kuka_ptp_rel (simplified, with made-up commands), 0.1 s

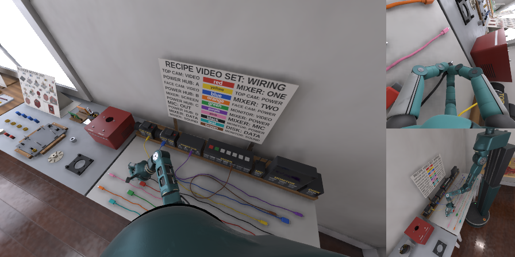R joints -3 15 76 48 -95 -2, 536 194 41, 56 65 -51, 83 -37 42, 2, tips 0 -13 151, 1 1 146, -11 6 152. Torso joints 753. Base. Head -18 50. Camera 104 -23 794, 61 -20 -76, -30 -95 0

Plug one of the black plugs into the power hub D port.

PTP_REL {A1 0.05, A2 -0.40, A3 0.83, A4 0.00, A5 0.02, A6 0.68}
GRIP(0.5)
